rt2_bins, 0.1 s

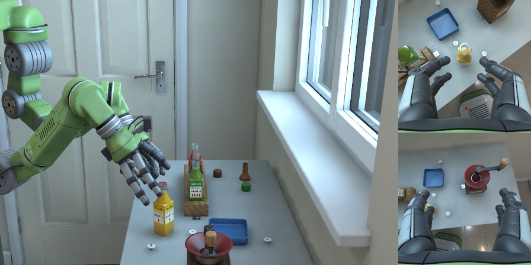R 639 -184 240, 60 12 -79, 20 -98 0, 126, tips 18 -74 147, 18 74 147, -18 74 147, -18 -74 147. L 549 8 159, 51 -20 -84, -36 -93 0, 54, tips 18 35 146, 18 -35 147, -18 -35 147, -18 35 147. Base. Camera 1005 -1178 719, -24 92 -32, 97 26 1

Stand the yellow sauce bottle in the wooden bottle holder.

0 128 128 128 128 128 128 0 128 128 128 128 128 128 128 128 128 128 128 128 133 127 119 128 128 128 146 128 128 128 128 128 128 128 128 128 128 128 128 128 128 128
